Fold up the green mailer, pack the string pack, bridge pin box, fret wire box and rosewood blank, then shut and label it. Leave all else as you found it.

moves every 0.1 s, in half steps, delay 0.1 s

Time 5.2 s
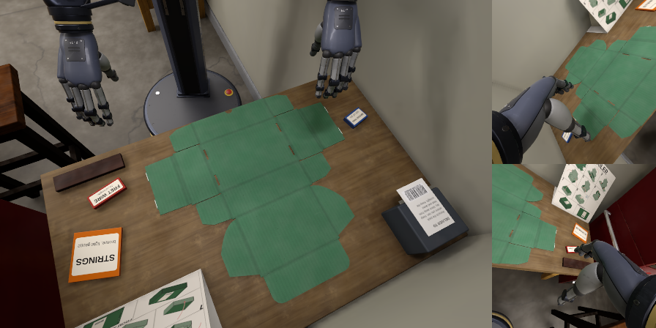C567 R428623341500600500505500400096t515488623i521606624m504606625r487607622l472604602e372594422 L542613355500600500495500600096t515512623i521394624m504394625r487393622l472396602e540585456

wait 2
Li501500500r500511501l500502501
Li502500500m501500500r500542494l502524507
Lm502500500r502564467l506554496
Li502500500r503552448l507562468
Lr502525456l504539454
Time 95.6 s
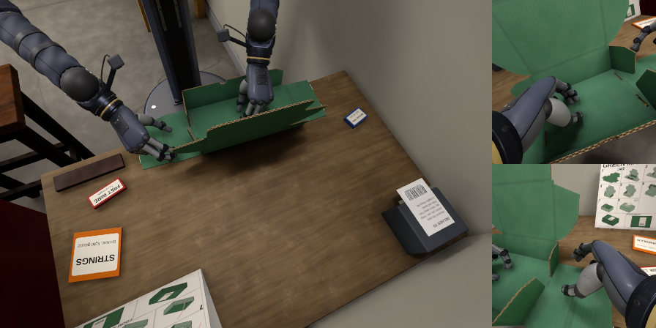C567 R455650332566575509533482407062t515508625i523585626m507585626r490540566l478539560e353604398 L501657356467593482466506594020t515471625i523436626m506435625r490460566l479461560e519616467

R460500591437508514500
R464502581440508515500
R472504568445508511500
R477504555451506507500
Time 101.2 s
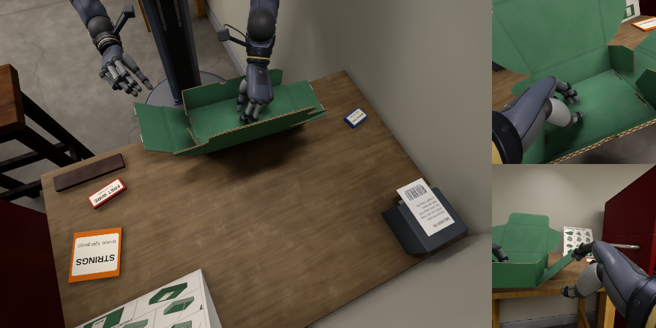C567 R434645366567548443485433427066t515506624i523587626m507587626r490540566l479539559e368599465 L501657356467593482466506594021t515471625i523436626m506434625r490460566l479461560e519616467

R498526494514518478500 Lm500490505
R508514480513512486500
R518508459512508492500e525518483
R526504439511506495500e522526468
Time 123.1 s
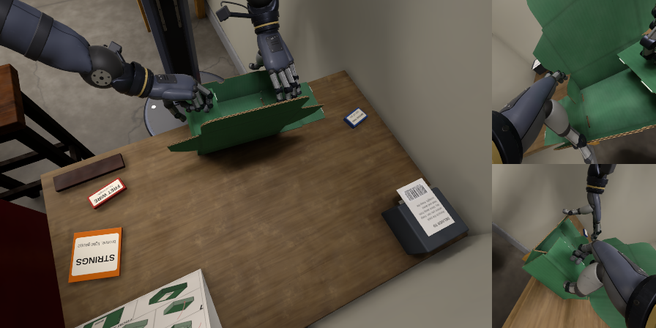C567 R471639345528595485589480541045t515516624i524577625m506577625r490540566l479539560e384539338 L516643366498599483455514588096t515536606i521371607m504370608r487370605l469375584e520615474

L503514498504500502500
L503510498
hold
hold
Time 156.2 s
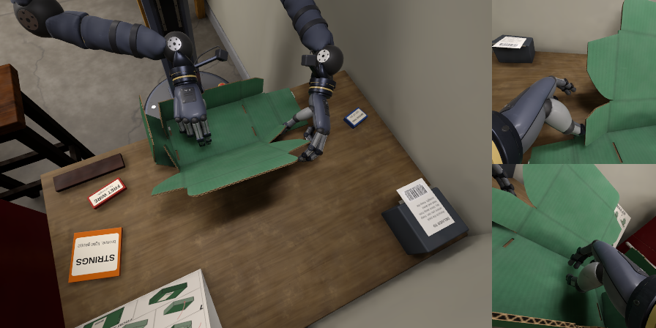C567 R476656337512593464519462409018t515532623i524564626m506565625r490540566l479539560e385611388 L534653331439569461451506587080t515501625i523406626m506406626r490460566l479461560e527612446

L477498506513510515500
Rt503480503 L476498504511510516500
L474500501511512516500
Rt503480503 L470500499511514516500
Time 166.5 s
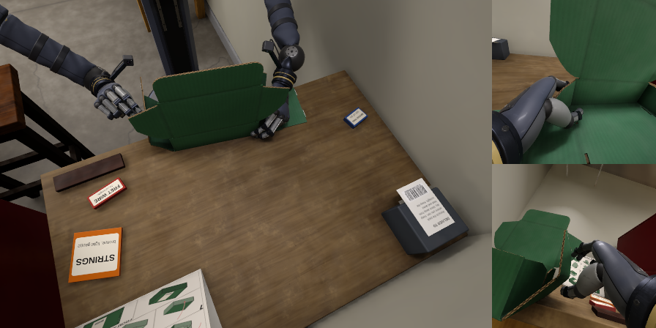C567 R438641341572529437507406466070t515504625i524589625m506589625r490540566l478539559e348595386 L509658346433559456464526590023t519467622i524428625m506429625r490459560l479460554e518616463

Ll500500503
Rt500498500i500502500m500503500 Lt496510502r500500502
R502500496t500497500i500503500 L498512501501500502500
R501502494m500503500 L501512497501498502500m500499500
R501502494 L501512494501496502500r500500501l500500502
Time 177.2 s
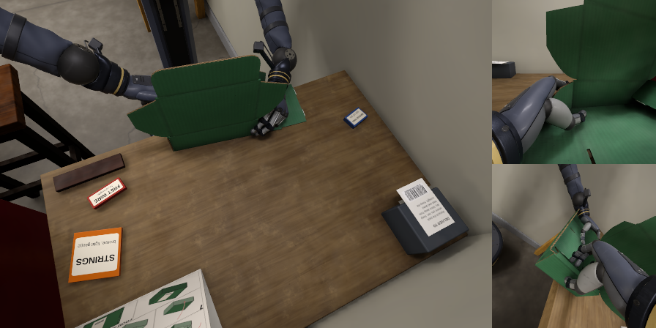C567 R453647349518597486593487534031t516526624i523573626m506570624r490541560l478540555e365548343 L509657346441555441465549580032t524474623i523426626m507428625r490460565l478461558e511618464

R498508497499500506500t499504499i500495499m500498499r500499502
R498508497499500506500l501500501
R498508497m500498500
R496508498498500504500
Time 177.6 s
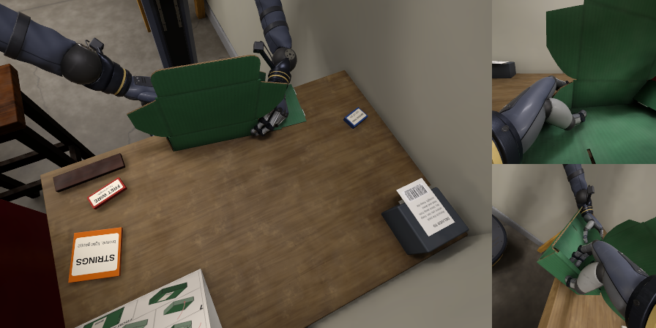C567 R453648349515598485593491534028t516527623i524571625m506569624r490540563l479540556e371544341 L509657346441555441465549580032t524474623i523426626m507428625r490460565l478461558e511618464

R495508496498500504500t500503500
R495508496499500506500
R492508496499498506500t500502500
R492510496499498506500t500501500i499495500m500497499
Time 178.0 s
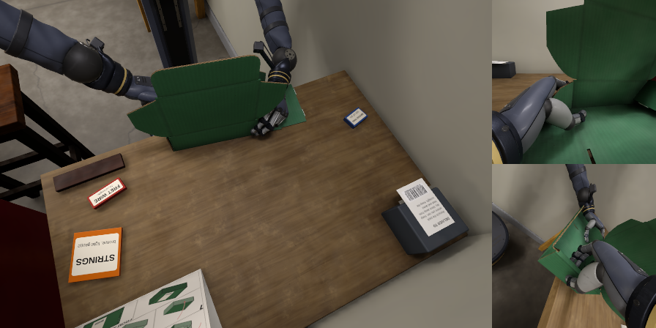C567 R452648349513598484594494535027t515529623i524571625m506570625r490540563l479540556e374541340 L509657346441555441465549580032t524474623i523426626m507428625r490460565l478461558e511618464

R492510496499498506500
R492510496t500501500i500496500m500498500
hold
hold
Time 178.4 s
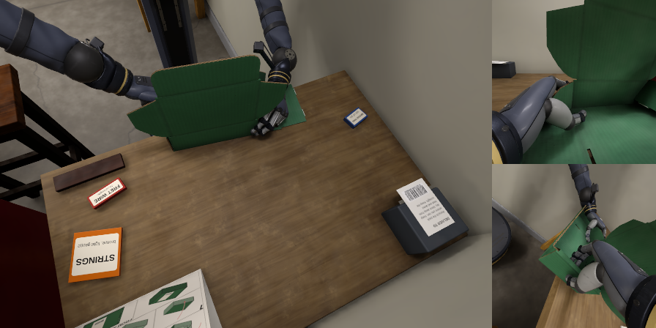C567 R452648348511598483593496536027t516530623i524572626m506570625r490540563l479540556e376540339 L509657346441555441465549580032t524474623i523426626m507428625r490460565l478461558e511618464

Rm500497499
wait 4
R496510498
R499508498
R499508498499500503500
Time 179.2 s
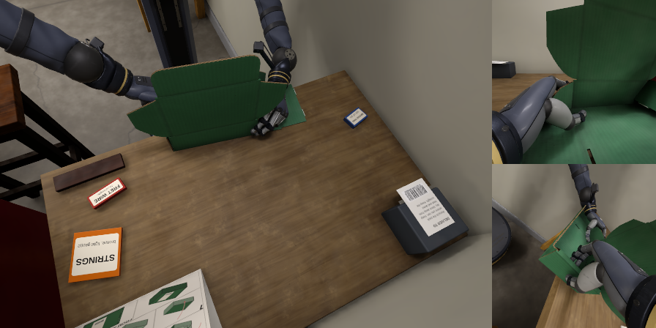C567 R452648348511598483593496536026t516530623i524572626m506570625r490540563l479540556e376540339 L509657346441555441465549580032t524474623i523426626m507428625r490460565l478461558e511618464

R499508498
R499508498m500498500
Rt500502499
Rm500499500
hold
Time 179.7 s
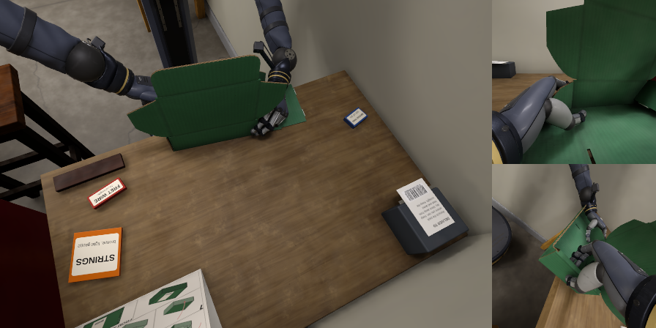C567 R452648349511598483593496536026t516529623i524572626m506569625r490540563l479540556e378539339 L509657346441555441465549580032t524474623i523426626m507428625r490460565l478461558e511618464

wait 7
R499506503504502492500t500501500i500498500
R498504504507504483500t500501500i500499500m500499500
R494504502507504478500t500501500i500501500m500501500e393592552
R496502501505504479500i500501500
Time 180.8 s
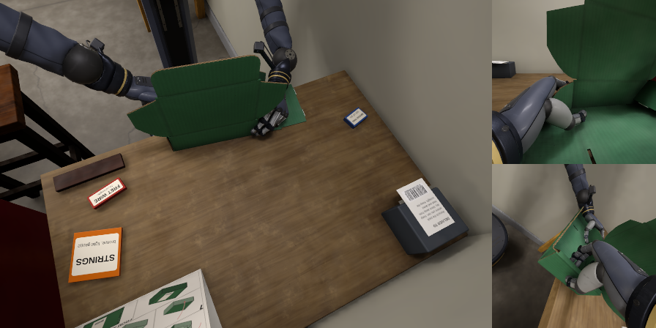C567 R453648349516598485593490534028t515527624i524571626m506569625r490540563l479540556e368546342 L509657346440555441465548580032t524474623i523426625m507428625r490460565l478461558e511618464

R498500501506504484500
R498500501504502488500t500503500i500496499m500498500r500500503l500499503
R497502499502502492500t502518495i499488497m499491497r500500501l500499501
R499502498t504532487i498481495m499484494r500501498l500500499
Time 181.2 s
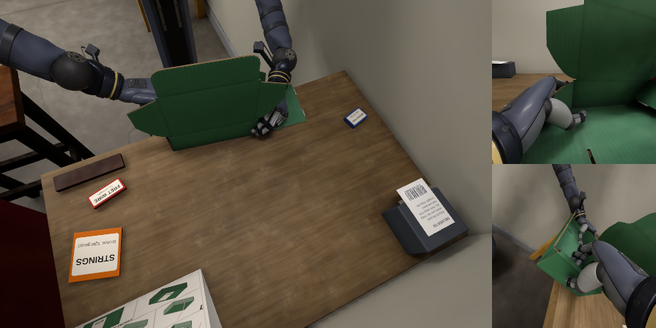C567 R452648349528595488592477532030t515527624i524573626m506570625r490540563l479540557e354560352 L509657346441555441465548580032t524474623i523426625m507428625r490460565l478461558e511618464

R502502499502500499500t505532486m499485494r500500497
R504500499502498499500t503525490i499488497m500490497r500500497l501501497
Rt504527489i499487497m500489497r500500497
Rt504530486i498485495m500487495l500501498
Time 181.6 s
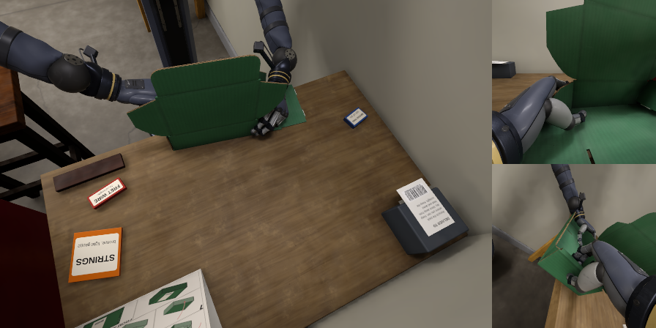C567 R452648350529595489592475532017t515533623i523566624m506564623r490541562l479540556e353562354 L509657346441555441465548580032t524474623i523426625m507428625r490460565l478461558e511618464

Rt504532485i498484495r500501497l500500498
Rt504535483i498482494m499485493l500500498
Rt504534484r500501497l500501498
Rl500501498
hold
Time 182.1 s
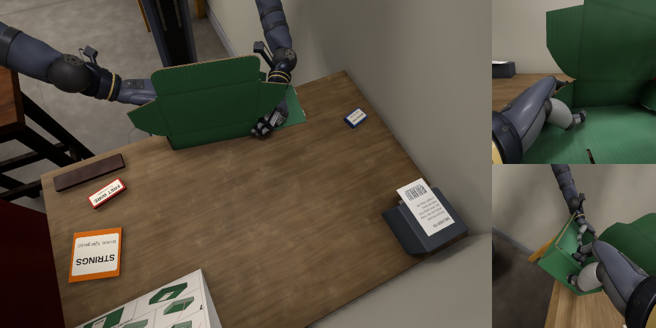C567 R452648350530595489592475532016t515533623i524565625m506563624r490542557l478541552e353563354 L509657346441555441465548580032t524474623i523426625m507428625r490460565l478461558e511618464

Ri497483494r499501499
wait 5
R495500482500492500500 L492512498501496497500
R485500464500486500500 L484512499501492497500
R477500460500486500500t504531486i498484495m500486494 L479512498502490499500
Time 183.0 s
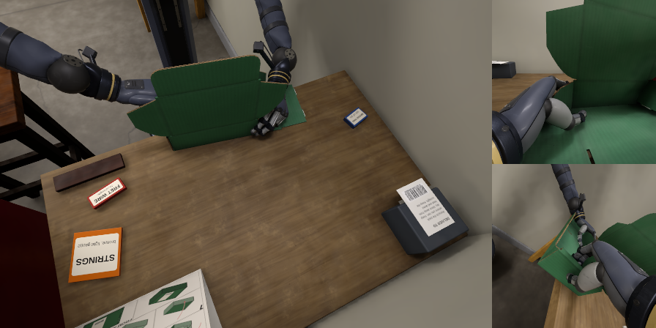C567 R451648348530595489591475534016t515534623i523566625m506564624r490542556l478541551e352563355 L509657346441555441464549580032t524474623i523426625m507428625r490460565l478461558e510618465

R477500463500486500500t502523491i499488496m500489496r500501499l500501499 L479512498502490499500
R478500469500488500500t503526489i498485495m500487495 L481512496501490497500
R482500471500490500500t503529486i498483494m499485493 L483512497501488497500
R487500477500492500500t504532484i497480493m499483492 L483512497501488497500
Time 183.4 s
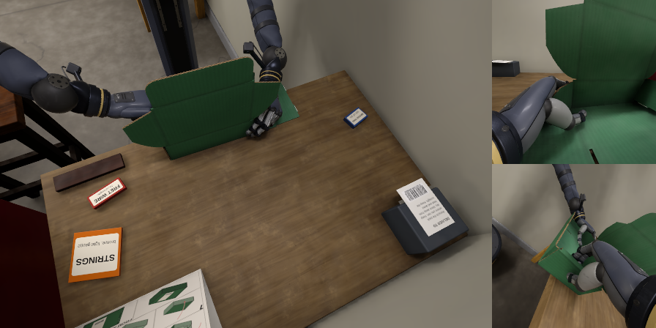C567 R447648341531595493587475543016t515535623i524567625m506565625r490543555l478542550e351566356 L505657345446555437459548577031t525474623i523427625m507428625r490460565l478461558e504618466

R489500484501494502500 L483512497501490497500
R493500490l500500501 L486512497501492497500
R497502492498498501500t503525489i499484495m500486494 L489512498501494497500
R501504497t503522491i499487496m500488495 L492512498
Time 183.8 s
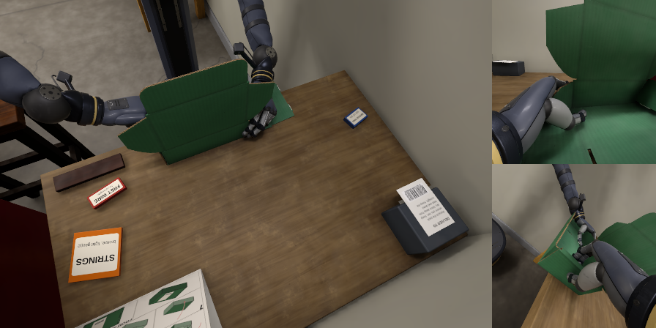C567 R445648338531595494585475547016t515535623i523566625m506564624r490543555l478542550e352566356 L502657344451555433453548574031t524473623i523426625m507428625r490460565l478461558e498618466

R499506498
Rt503526489i498485495m499487494
R499506498t503529486i498483494m499485493
Rt504533484i497481494m499483493
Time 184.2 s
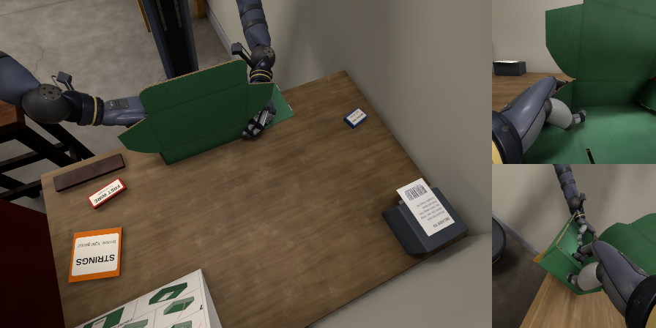C567 R445648338531595494585475547016t515535623i524566625m506564624r490543555l477542551e352567356 L502657344451555432452548574031t524473623i523426626m507428625r490460565l478461558e497618466

Rt504532484
Ri498481493 L493512497
R499506496 L494512495 B499500500
R500506493 L494512492 B498500501
R502506489 L495512489 B496500502
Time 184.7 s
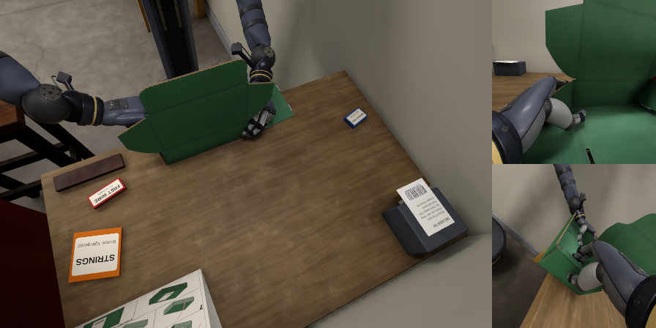C567 R445648338531595494585475548015t515535623i524566625m505564624r490543555l477542551e352567356 L502657344451555432452548574031t524473623i523426625m507428625r490460565l478461558e497618466

R503506486 L497512485 B494500503
R505506482500502500500 L499512481 B492500504
R505506479 L500512478 B491500505
R506506477 L500512476499502498500 B489500505
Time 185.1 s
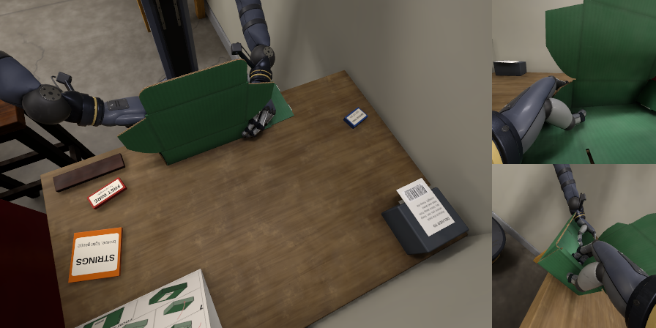C567 R445648337531595494584475548015t515535623i524566625m505564624r490543555l477542551e353567358 L502657344452555432452548573031t524473623i523426626m507428625r490460565l478461558e497618466

R507506475501502502500 L503512473 B488500506
R508506473 L502512472 B487500506
R510506472500502500500e518502490 L503512469501502497500 B486500507
R508506470 L504512468 B485500507
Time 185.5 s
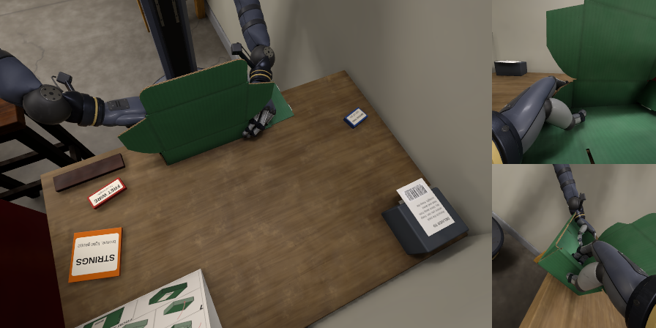C567 R445648337531595494584476548015t515534623i524565625m505563624r490543555l477542551e354568360 L502657344452555431451548573031t524473623i523426626m507428625r490460565l478461558e495618466

R510506469500502500500 L503512466501502497500 B485500508
R510506469500504500500 L505512465 B484500508
R510506469 L505512465502502499500 B484500508
R508506470502502499500 L505512465502504499500 B484500508
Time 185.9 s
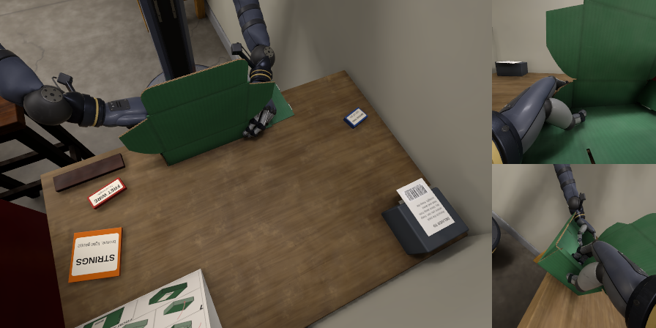C567 R446648337531595494584476548015t515534623i524565625m505563624r490543555l477542551e356568363 L502657344453555431451549572031t525473623i523426626m507428625r490460565l478461558e494617465

R508506470502502499500 L505512465 B484500508
R508506470501504502500 L503512466501502497500 B484500508
R508506473 L503512466501502497500 B484500507
R508506473500502500500 L502512467 B485500507
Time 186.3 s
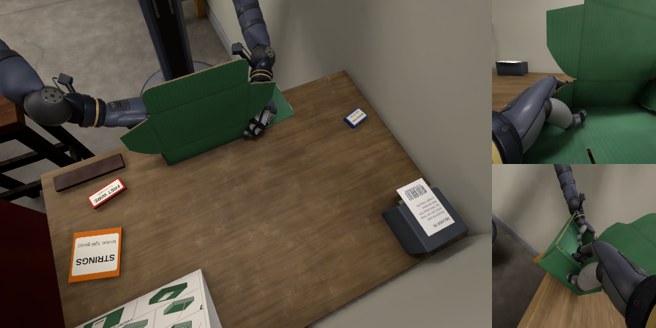C567 R446648337531595494584475548015t515534623i524565625m505563624r490543555l477542551e359569366 L503657344453555431451549572031t525473623i523426625m507428625r490460565l478461558e493615464

R506506477500502500500 L501512470502504499500 B486500506
R504506478500502500500 L501512473 B488500506
R505506479502502499500e515500494 L500512476501502497500 B489500505
R505506482 L499512477501502497500 B490500505
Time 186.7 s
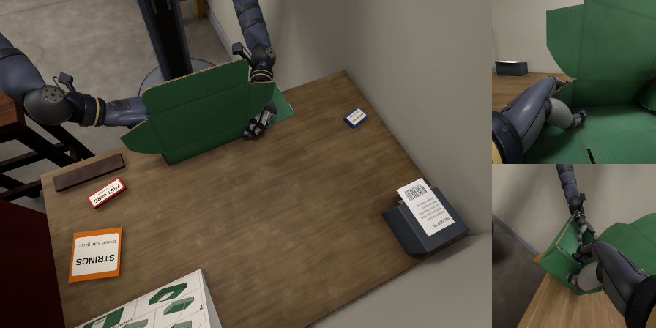C567 R446648337531595494584476548015t515534623i524565625m505563624r490543555l477542551e361570370 L503657344452555431451548573031t525473623i523426625m507428625r490460565l478461558e492612462

R504506485501502502500 L498512480 B491500504
R502506489 L496512483502502499500 B493500503
R500506490 L495512486 B495500502
R500506493500500500500 L493512490501502497500 B496500502
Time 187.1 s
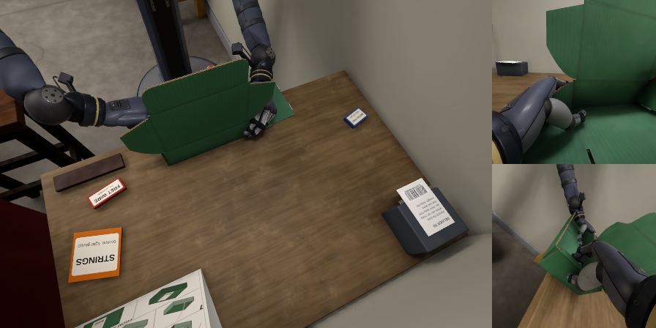C567 R446648337531595494584476548015t514534623i524565625m505563624r490543555l477542551e363569371 L503657344452555431451548573031t524473623i523426625m507428625r490460565l478461558e492610461

R498506497500502500500 L493512493
R497506499 L492512496
R497506499 L492512498
hold
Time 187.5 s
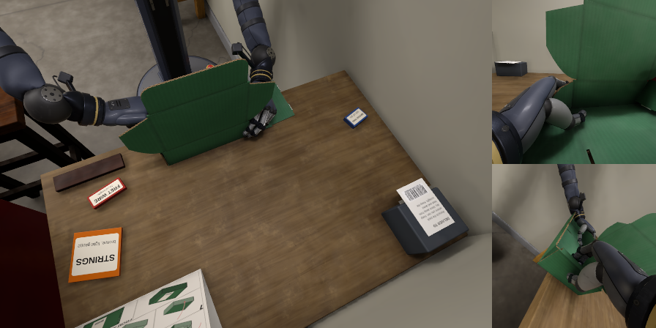C567 R445648337531595493585476547015t515534623i524565625m505563624r490543555l477542551e362570372 L502657344452555431452549573031t524474623i523427625m507428625r490460565l478461558e492609460

R496506498 L492514498
hold
hold
hold
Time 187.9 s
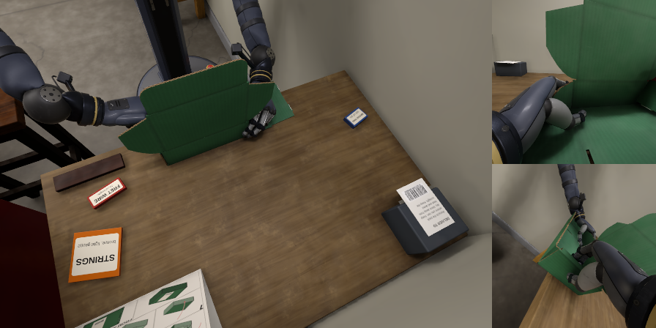C567 R445648337531595494585476547015t515534623i524565625m505563624r490543555l477542551e362570372 L502657344452555431452549573031t524474623i523427625m507428625r490460565l478461558e492609460

R501504497 L502494496507506514500l501500501e532500507
R501508497 L505484497515512529500i501500500m500499501r500500501
R501510497 L506484498516514530500i500498500m500497500
R499510498 L504486499515514526500t498504500i500495500m500495500r500500501l500500501e553484495
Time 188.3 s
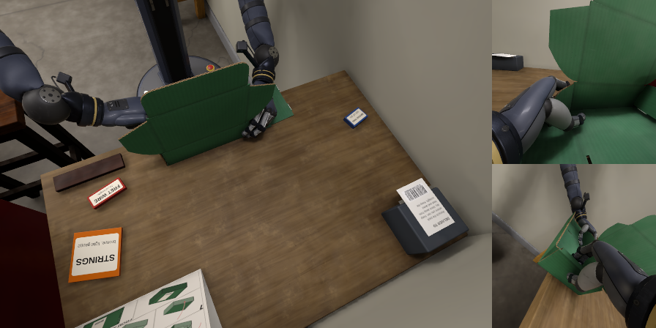C567 R445648337531595494585475547015t515535623i524565625m505563624r490543555l477542551e362570372 L502656343443553437450539577037t517479624i523428625m507428625r490460565l479461559e498608461

R502512499 L507490503515512521500t499503500i500495500m500495500
L507494503511510516500t500503500i500496500
L503498501510508510500t500505500i500495500m500495500
L503500501509508506500i500497500
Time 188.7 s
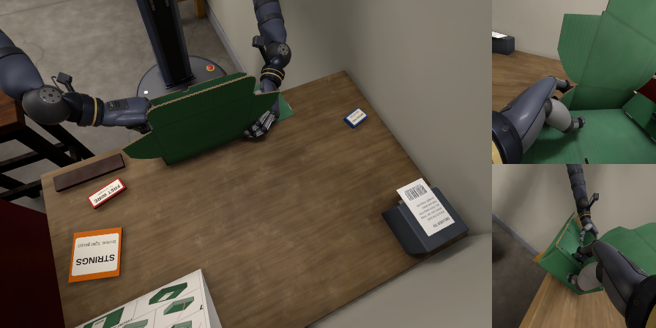C567 R445648337531595494585475547015t515535623i524565625m505563624r490543555l477542551e362570372 L502653345430548448452523585047t515484624i524422625m507422625r490460566l479461560e507605460

Rt503532484i497482494m500484492 L503500501508508504500t500507500i500494500m500494500
L504502502509508503500t500503500i500497500m500497500
L501502502511508502500t500507500i500493500m500493500
L501500502510508500500t500503500i500497500m500497500
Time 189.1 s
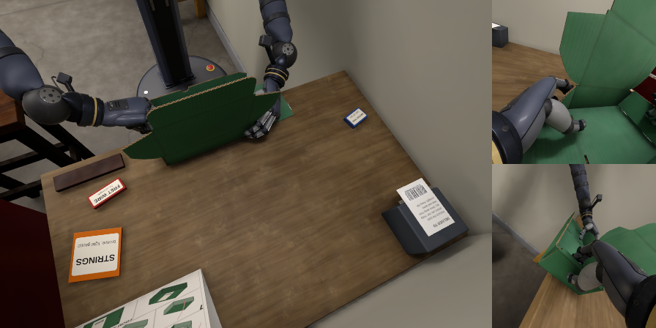C567 R445648337531595494585475547015t514535623i524565625m505563624r490543555l477542551e362570372 L502653346425549455457515589059t515490624i524416625m507416625r490460566l479461560e510603458

L502500503509508499500t500508500i500493500m500492500
R502512499 L502500503509510499500t500503500i500497500m500497500
L503502505509510499500t500508500i500492500m500492500
L508502509507508500500t500503500i500497500m500497500
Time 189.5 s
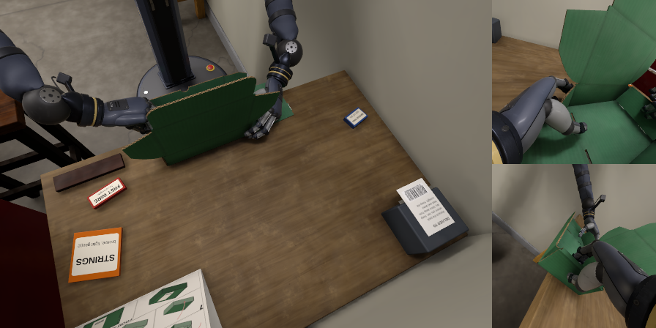C567 R445648337531595494585475547015t514535623i523565625m505564624r490543555l477542551e362570372 L502652347423552464463509592071t515496624i524410626m507410625r490460566l479461560e514601457

L525498515506510501500t500508500i500493500m500493500
L541496518503512501500t500504500i500497500m500497500
L552494522502512499500t500507500i500493500m500493500
L554494526503512501500t500504500i500496500m500496500
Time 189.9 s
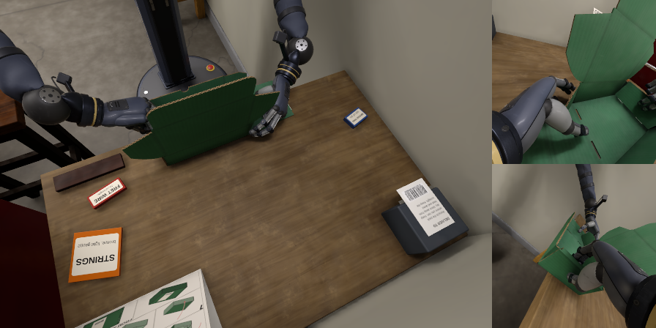C567 R445648337531595494584475547015t514535623i523566625m505564624r490543555l477542551e362570372 L507652350420553472470505595085t515504624i524403626m507403625r490460566l479461560e518598456

L548494528t500504500i500496500m500495500
L539492529503504501500t500503499i500497499m500496500
L529494531504504502500
L522494528504502502500t500503499i500497499m499496500
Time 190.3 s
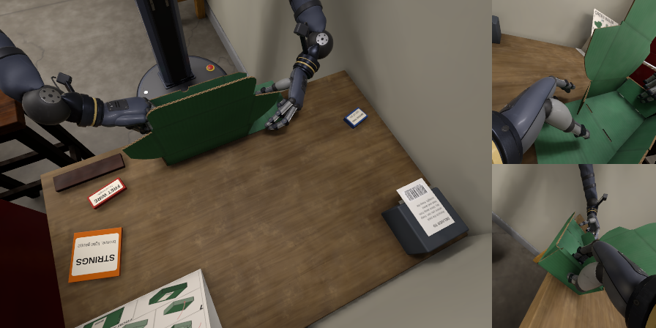C567 R445648337531595494584475547015t514535623i523566625m505564624r490543555l477542551e362570372 L517650357419554477475504597096t515509624i524398625m507398625r490460566l479461560e524596458

L511498526t500503499
L498502526503500501500m500498500
L490504524504500502500
L483506521504498502500e510512539
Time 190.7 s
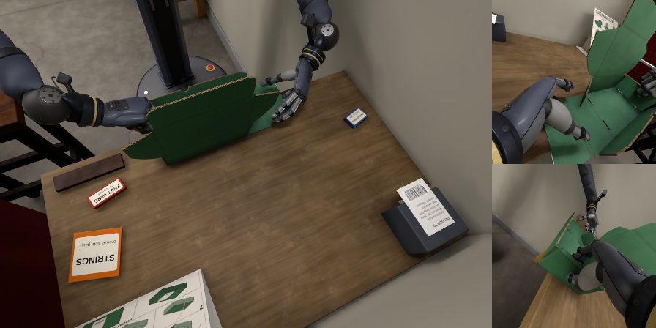C567 R445648337531595494585475547015t514535623i523566625m505564624r490543555l477542551e362570372 L520649364418553479476501597096t515512623i524394624m506394625r490460566l479461560e527598466

L472508519503498501500
L468510517503498501500
L480508509
L494504502
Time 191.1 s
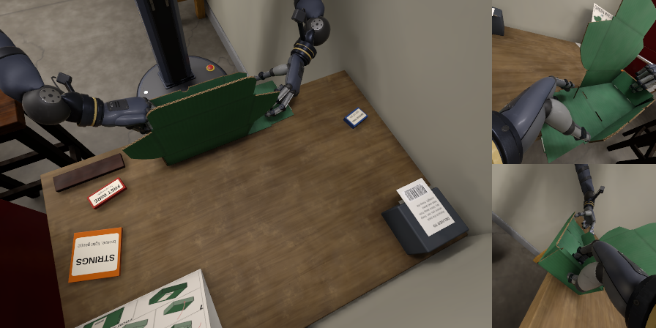C567 R445648337531595494585475547015t514535623i523566625m505564624r490543555l477542551e362570372 L514650368418553479475499597096t515512623i524395624m507394625r490460566l479461560e528601474

hold
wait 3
Lt500502500i500497499m500499500
Lt500508497i499490495m499494497r500501506l500500502
Lt499515492i498482489m499485491r498486535l500498521
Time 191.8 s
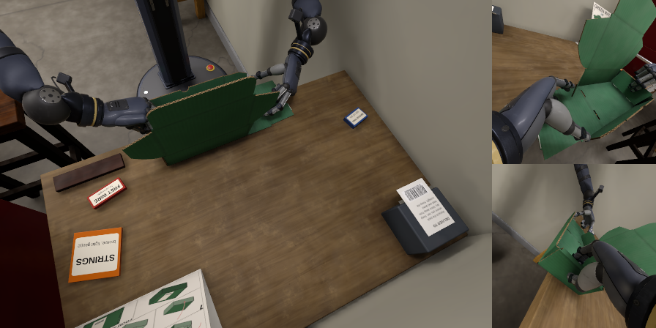C567 R445648337531595494585475547015t514535623i523566625m505564624r490543555l477542551e362570372 L513651369418553479474499597096t515513623i524394624m507394625r490460566l479461560e528602475

Lt501519487i497480485m498483488r496448548l496473543
Lt501516487i498483487m498483487r497421534l490432535
Lt500510491i499490490r499424505l489420506
Lt498504495i500496495m499493494l494440481
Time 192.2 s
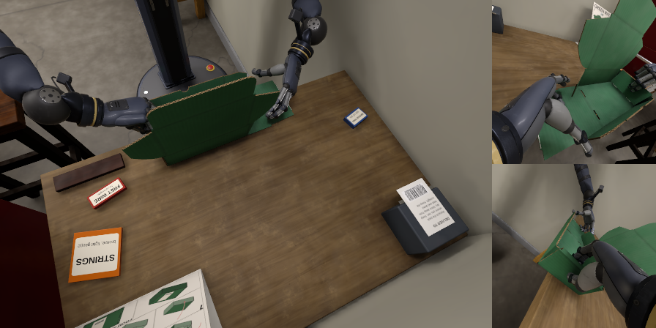C567 R445648337531595494585475547015t514535623i523566625m505564624r490543555l477542551e362570372 L513651369418553479474499597096t515532611i521374612m505376614r487416615l475436603e528602475

Lt499502498r501481491l500475481
Lt500501499l501492491
L489506495
L475510493500498500500t501500500
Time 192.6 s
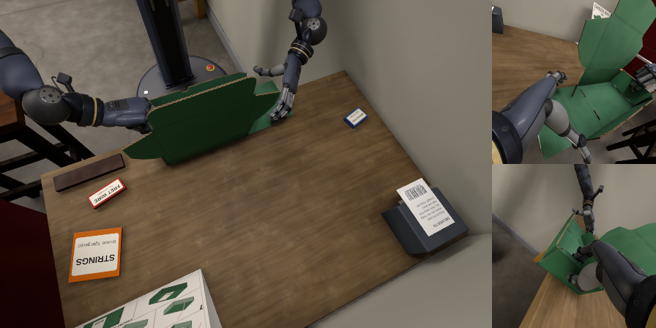C567 R445648337531595494585475547015t514535623i523566625m505564624r490543555l477542551e362570372 L513651369418553479474499597096t514536606i521370607m504370608r487370605l469376585e528602475

L466512489
L469510487
L474506484
L480506482
